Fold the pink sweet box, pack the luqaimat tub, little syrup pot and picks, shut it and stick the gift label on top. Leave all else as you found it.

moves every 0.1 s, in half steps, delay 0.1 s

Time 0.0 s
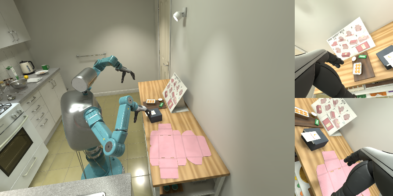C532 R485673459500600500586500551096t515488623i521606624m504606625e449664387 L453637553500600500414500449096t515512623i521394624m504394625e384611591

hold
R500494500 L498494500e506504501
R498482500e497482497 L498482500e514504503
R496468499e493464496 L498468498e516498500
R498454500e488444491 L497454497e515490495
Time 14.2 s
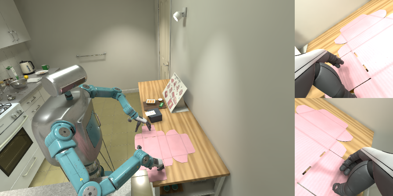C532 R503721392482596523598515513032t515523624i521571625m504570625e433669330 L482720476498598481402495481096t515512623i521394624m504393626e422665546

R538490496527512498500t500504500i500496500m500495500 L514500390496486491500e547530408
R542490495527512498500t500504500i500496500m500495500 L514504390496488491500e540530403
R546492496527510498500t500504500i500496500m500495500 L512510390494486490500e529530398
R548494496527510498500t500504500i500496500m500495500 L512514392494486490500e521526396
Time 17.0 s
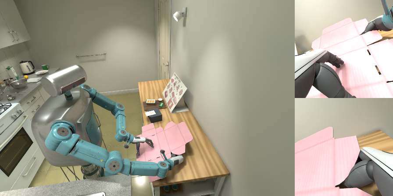C532 R542723421504543590599508491000t514542623i522552626m504550625e450676373 L488727431531592477411519458096t515512623i521394624m504394625e431682502

L510516502490500537500m501500501
R504496499 L510524502488502536500
R502474498496498499500 L506524501490502526500
R494452499492496498500 Lm500503502
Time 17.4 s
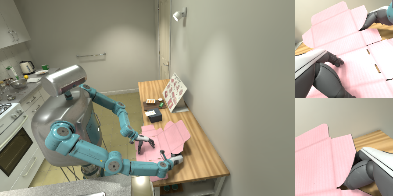C532 R542722421504543590599507492000t513542623i522551625m504549625e449676373 L489727432511595472410498457096t515512623i521394624m505391624e433679503

R482436498490494500500i499498499e479508419 Lm499505503
R474434498488490499500e485490419 Lm499506503
R472434504484486496500 Lm499507503
R474438504481484494500 Lm499509503
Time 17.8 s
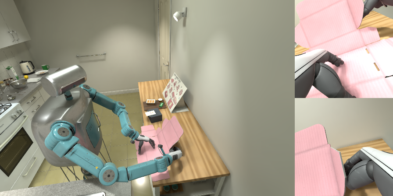C532 R538709419500551586600505497000t513543623i521551625m504550625e445678359 L489727432511595471410497457096t515512623i521394624m504389624e434678503

R457446501481484494500i500497500 Lm499509503
R433456495483484494500 Lm499510503
R417470494485486495500 Lm499510503
R415482493486488497500 Lm499511503
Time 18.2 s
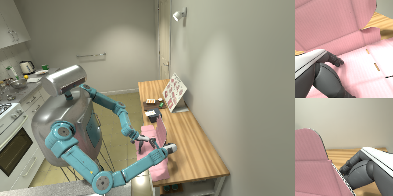C532 R526699419494562578600500508000t514542623i522551626m504550625e442673346 L490727432511595471410497457096t515512623i521394624m504390624e434678503

R421496495490492500500 Lm499512504
R430506494i499498499 Lm499513504
R440514493
R459514493500498500500 Lm499513503
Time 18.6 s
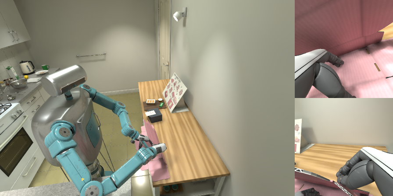C532 R509699417491567574599500512000t514542623i521550625m504550625e434673334 L490726432511595471410498457096t515512623i521394624m504391625e434678503

R512500490 Lm499514503
R567486486502500500500
R594490474508506502500t501502499 Lm499515503
R593506461514510503500i501501500 L493522496t500501500
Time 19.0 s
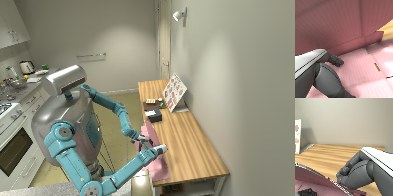C532 R515698415491566575599500512000t513541624i521549625m504549625e434672333 L490726432511595472410498457096t515512623i521394624m505391625e434678503

R587520452518514504500t501502499 Lm498515502
R584532447517516506500
R574542437513514507500 Lm498516502
R557546429509510504500
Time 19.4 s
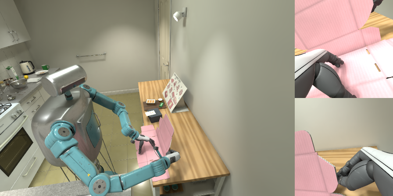C532 R533702405496556583600503503000t514540623i522548625m504549625e440673342 L490726432511595472410498457096t515513623i521394624m504392625e434678503

R531532452t500502499
Lm498516502
R503502497
Lm499517502
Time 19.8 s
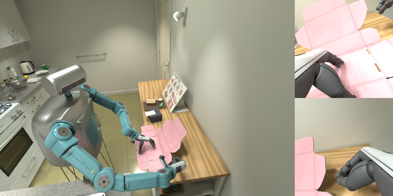C532 R538708397498554584600504500000t513540623i522548625m504549625e444673349 L490726432511595471410498457096t515513623i521394624m504392625e434678503

hold
R504508501495498497500
R506522501485494493500
R508536508480492489500 Lm498517503
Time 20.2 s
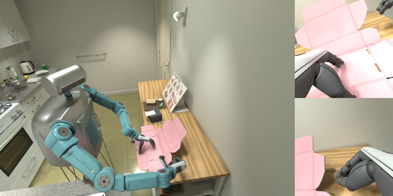C532 R539709396498556583600502501000t513540623i522548625m504549625e444673349 L490726432511595471410498457096t515513623i521394624m504393625e434678503

R511546517476492486500
R510552527476492486500
R508552530476492486500
R499546539482492490500
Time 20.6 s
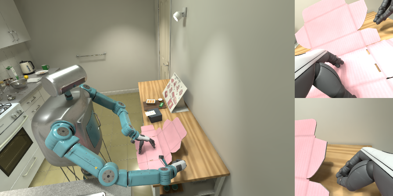C532 R541719400499569572600493507000t513540623i522548625m504549625e447673355 L490726432511595471410498457096t515513623i521394624m504393625e434678503

R490536553491496496500t501502499
R479522540495498503500
R467502503492494506500i500502500e481504457 Lm498518502
R455484480490490510500
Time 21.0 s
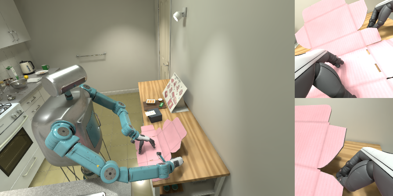C532 R538725408498575566599492511000t513540623i522548625m504549625e447676360 L490726432511595471410498457096t515513623i521394624m504393625e434678503

R448468484487490511500
R444462504486492507500
R438470521483496502500 Lm499515503
R438482537478498499500
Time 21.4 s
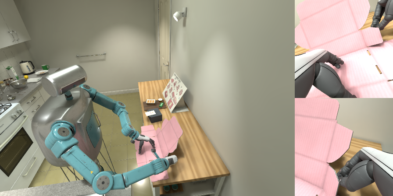C532 R526719406490581558598499518000t513540623i521548625m504549625e442673345 L490726432511595471410498457096t515513623i521394624m504396625e434678503

R445494551472500496500 Lm499514503
R463504563472502490500
R484512570475504482500i501502500 Lm499513502
R502516564484506480500
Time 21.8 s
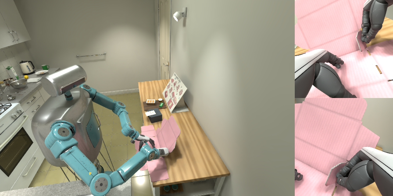C532 R516719417496591540598497517000t513539623i521548625m504549625e440673342 L490726432511595471410498457096t515513623i521394624m504396626e434678503

R513518552494506482500t500502499i501503500 Lm498512502
R508510518499504494500
R496490474502498509500 Lm498511502
R494482443508494518500
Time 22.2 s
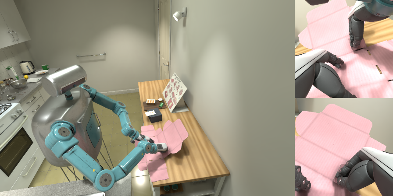C532 R517721424504593536598490514000t513539623i522548625m504549625e441678350 L490726432511595471410498457096t515513623i521394624m504396626e434678503

R502486437516492520500 Lm498510502
R516490438523494515500
R527488436523498509500t501502500
R526490446518500504500 Lm498510502
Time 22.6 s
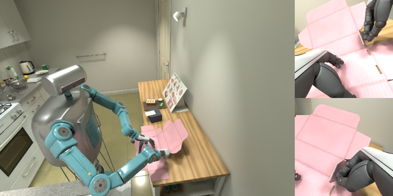C532 R517718411491588547598500518000t513539623i522548625m504549625e440672341 L490726432511595471410498457096t515513623i521394624m504395625e434678503

R514494472 Lm498509502
hold
hold
Lm498509502
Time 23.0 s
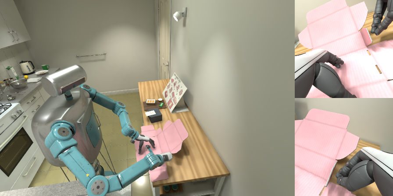C532 R520716406491585552598500518000t513539623i522548625m504549625e439671338 L490726432511595471410498457096t515513623i521394624m504395625e434678503

Lm498508502
R502502500
R504504501
Ri500502500
Lm498508503
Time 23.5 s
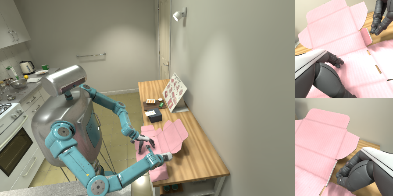C532 R520716406491585552598500518000t513539623i522548625m504549625e439671338 L490726432511595471410498457096t515513623i521394624m504395625e434678503

hold
hold
R496466507497488495500e507480489 L479492501497506503500t500494501i500505501m500508500
R489434514492478490500 L464466504500512498500t500489501i500511501m500512499
R485430519489470485500 L463456508505516487500t500488501i500512501
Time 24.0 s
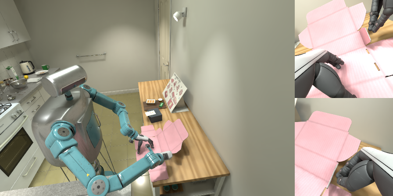C532 R520712407490586550597497524000t513539623i522548625m504549625e440670338 L487724432511595471408498460095t515509624i521398625m503400626e434679504

R482448527489466485500 L465468511508522481500t500486500i500512500m500509499
R482466533489466485500 L467480511511524478500t500487500i500511500m500512500e498490536
R481478539489466485500 L469488511512524476500t500487500i500511500m500512500e498490536
R478488542489466485500 L466492513512524476500t500495500i500502500m500501500
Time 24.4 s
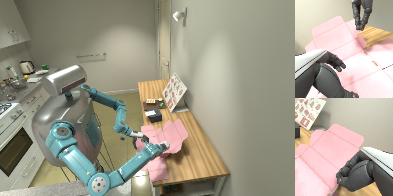C532 R516702413489591540588490547000t513539623i522548625m504549625e443665337 L480718434521595475404515475064t515493624i521414626m504413625e433677512

R476500544489466485500 L464498512512524476500t501481498i500511499m500505499
R478510544489466483500 L464502512510524474500t500497500i500504500m500504500
R479518547489466483500 L466508515510524474500t501490499i500508499m500506500
R480526545489466485500 L468512515512524476500t500506501i500499500m500502501
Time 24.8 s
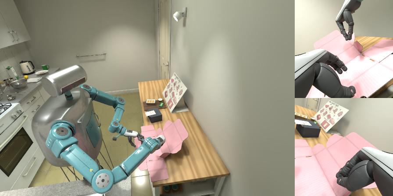C532 R511702422492595530572485568000t513539623i522548625m504549625e445665341 L473717437535591478406534494045t515481624i521422625m504419625e431677519

R480534543489466485500 L472516514512524476500e490496528
R481542539489468485500 L477522513512524476500
R482552535489468485500 L480526514512524476500
R485564531489468485500 L485532513512524474500
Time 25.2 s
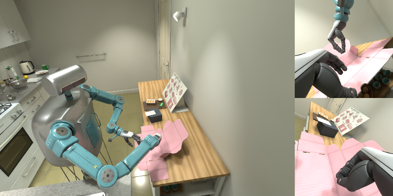C532 R507710430496598520551485585000t513539623i522548625m504549625e448667348 L468721440547585478415551514049t515485625i521421625m504420626e429677526

R488574526491472486500 L491538512510522476500
R492572517494484490500 L506544512508516483500e494502507
R494562507 L522546511504510491500
R498548502 L535530508
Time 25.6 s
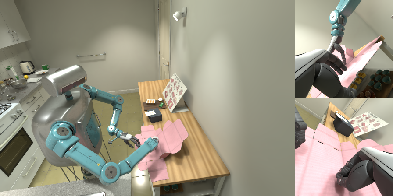C532 R505725435502599514535486593000t513539623i522548625m504549625e448672355 L468729443557579477427561529050t515486625i521421625m504420626e426678529

R500536500 L537510508
R498532498t501508497i500498499m500498499 L527476506497494505500
R498532500t503523490i498488493m501492496 L515452507492486510500e512480509
Rt506536479i497478486m501488492 L515446507490476510500
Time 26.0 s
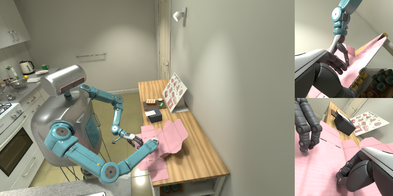C532 R505727435503599515535485592000t514541622i522547625m504549625e447674356 L473728444556579476425561527051t515486625i521421625m504420626e426676530

Rt507537479i498477485m501488493 L521450509490468510500
L524458512490464510500t499496500
L526462512488464510500e509504479
L530470513486464509500t499494499e510504476
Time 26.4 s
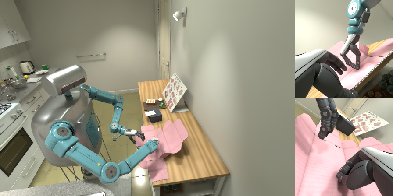C532 R506728436503599515535485592000t513546621i521548624m505547623e447674357 L477718447555582483417556504054t516490625i521421625m504420626e428676528

Rt507533480 L538474515486464509500t499493499
L549482517485470511500t500491499
Rt507534480i498476486 L562490518485478513500t500490499
L572504518488488516500t500489500e515482499
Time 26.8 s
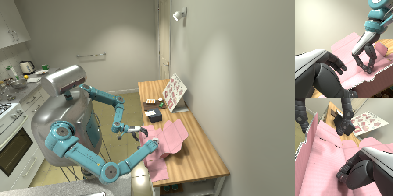C532 R506728435504599515535484592000t513547621i521548624m505548623e447674357 L485713450552584486415549478054t514490624i521421625m504420626e429677524

L577520515495498515500t501490500e516478500
L565530513499502512500t501491500
L541530509501502506500
L502504502500500498500
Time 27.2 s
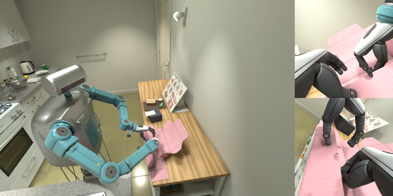C532 R506728435504599515535484592000t513547622i521548624m505548624e447674357 L497717452544588484412539474051t515487624i521421625m504420626e432673523

L468484497502498490500t501491499
L445482490505498485500e492514500
R495530497497498503500 L435484489508496483500t500495500e491516494
L447470500507498489500t500498500e496506501
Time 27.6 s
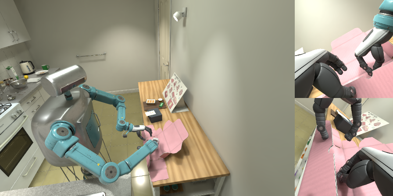C532 R506728435503599515535484592000t513547622i521548624m505548623e447674356 L489713451550585486415546474045t515481624i521421625m504420626e431675523

L467456511505500495500t500500501e499492512
L485468513t500501500e501490513
Lt500505500
L502502500t500505500
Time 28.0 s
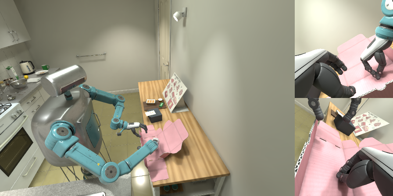C532 R506728435503599516535484592000t513547622i521548624m505548623e447674357 L483706453554584489417550474044t515480624i521421625m504420626e431675525

Lt500505500
hold
hold
L504504501
L506504501
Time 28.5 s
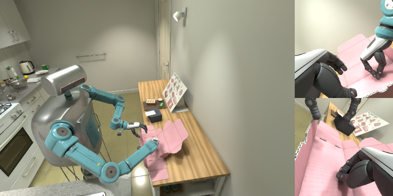C532 R506728435503599516535484592000t513547622i521548624m505548623e447674357 L483706452553584489417550475050t515486624i521421625m504420626e431675525

hold
hold
hold
L524496538493504511500
L544492578487508522500
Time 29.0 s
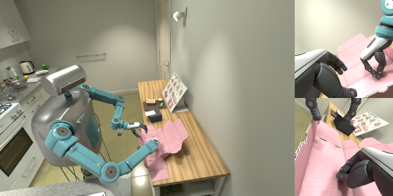C532 R506728435503599516535484592000t513547622i521548624m505548623e447674357 L483706453553584489417550475050t515486624i521421625m504420626e431675525

L555498594486508526500e475444595
L556514588486508524500e474448578
L562528582486508524500e476458560
L562536578486508524500e480466543
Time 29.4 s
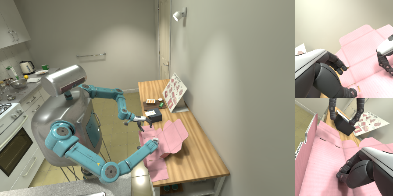C532 R506728435503599516535484592000t513547622i521548624m505548623e447674357 L493707469538590478409533476050t515486624i521421625m504420626e426665542

L566544572486510524500e492470525
L570550563486510524500e509474506
L570552544484510527500
L565548519484510527500
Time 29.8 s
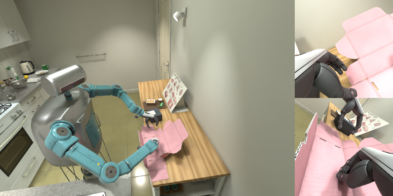C532 R506728435503599516535484592000t513547622i521548624m505548623e447674357 L505716484520593468403514480050t515486624i521421625m504420626e424658548

L545538481490506516500
L517526453
L484500462502498500500
L463474483506500501500
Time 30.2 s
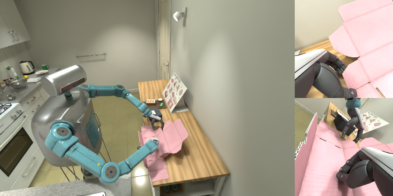C532 R506728435503599516535484592000t513547622i521548624m505548623e447674357 L514724482506591460401500484050t515486624i521421625m504420626e432657540

L452468485510502502500e490480524
L451474473510508502500e496480516
L457484462512518503500
L469492456512530501500
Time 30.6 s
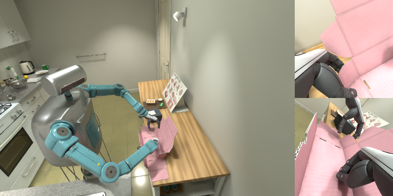C532 R506728435503599516535484592000t513547622i521548624m505548623e447674357 L504718478505594465401500486051t515486624i521419625m504420626e430655544

L484502451512536501500
L497510448512536501500i501502500
L516518448512532501500i501502500
L531522452510526500500
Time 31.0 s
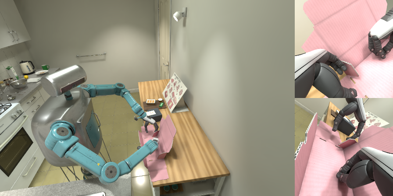C532 R506728435503599515535484592000t513547622i521548624m505548623e447674357 L499718468498597474400501509050t515486624i521421625m504421626e434653540

L533526464506516499500
L525520481i500499500
L497500512498496500500e495494511
L473478539496486501500
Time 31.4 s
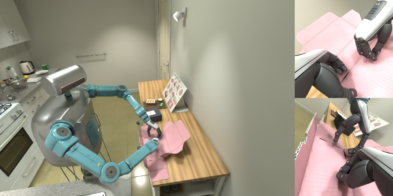C532 R506728435503599516535484592000t513547622i521548624m505548623e447674357 L505722461496598479402500522049t515486624i521422625m504421626e439653530

L472474553491476502500
L484484554487470503500i500499500
L497488557485468501500
L500490564488472499500
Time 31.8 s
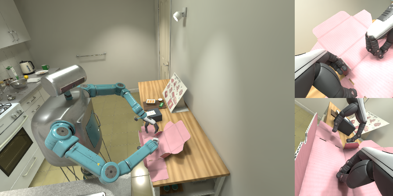C532 R506728435503599516535484592000t513547622i521548624m505548623e447674357 L500717470499596473400500506050t515486624i521421625m504421626e433652541

L474492572497480497500
L439498570504488493500e436496564
L411506550506492491500e429502560
L396516524506494493500e432514546
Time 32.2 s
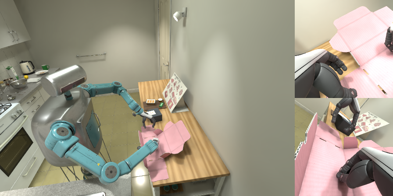C532 R506728435503599516535484592000t513547622i521548624m505548623e447674357 L493715484507595470401504490050t515486624i521421625m504421626e422653553

L394522499504494493500e444526528
L394526480504492491500e459538511
L400530461506492491500e477550491
L414532444506492491500
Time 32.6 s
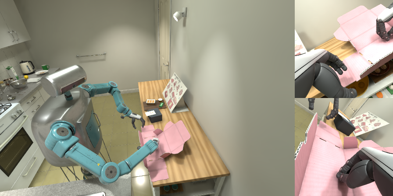C532 R506728435503599516535484592000t513547622i521548624m505548623e447675357 L471719485515595474402511485050t515486624i521421625m504421626e410658559

L452532422506492491500
L490532416506492491500
L523530460503494495500e529536451
L544524512e508494500
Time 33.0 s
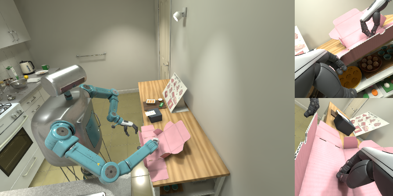C532 R506728435503599516535484592000t513548622i521548624m505548623e447674357 L459725471523595479404519480050t515486624i521421625m504421626e413673548

L558504532495502505500e507468522
L567482523491504512500e518456520
L569470503491508523500
L566468488489510530500
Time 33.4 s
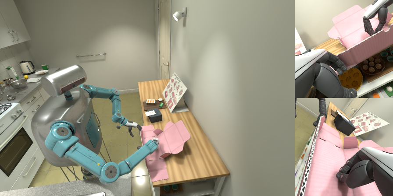C532 R506728435503599516535484592000t513548622i521548624m505548623e447674357 L470726474520595476403515479050t515486624i521421625m504421626e416669549

L557472476491510533500
L546478467492510535500
L535484465496510536500
L524488464500510537500i500498501
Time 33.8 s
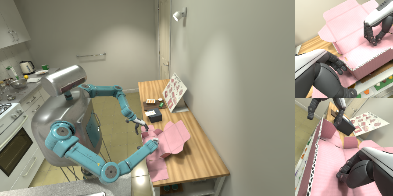C532 R506728435503599516535484592000t513548622i521548624m505548623e447674357 L480720469496595470401491486050t515486624i521422625m504421626e426660545

L517494463502510537500e548472449
L509498459502510535500e545478447
L494504454505506524500e534490448
L482510453509502514500
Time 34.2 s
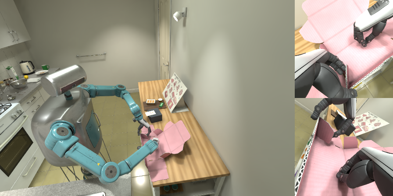C532 R506728436503599516535484592000t513548622i521548624m505548623e447674357 L483718461469591472406466493051t515486624i521420626m504421626e436654535

L478514462509502506500
L482514478506500501500i501500499
L505502513497500497500
L529488545490498492500
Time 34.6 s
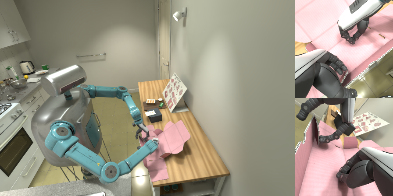C532 R506728435503599516535484592000t513548622i521548624m505548623e447674357 L478720453463590477408460492051t515486624i521420626m504421626e440655527

L528490558490494481500i500501500
L511500552494492470500
L494508544497492467500
L485510540499492467500t499498500
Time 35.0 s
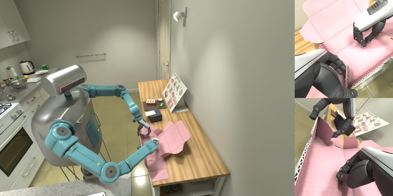C532 R506728435503599516535484592000t513548622i521548624m505548623e447674357 L483719463476593471404473491051t516487624i522420625m504421626e434655538

L480508543499492469500t499499500
L482504543499492475500e455508543
L490502528501496486500
L498502510501498496500
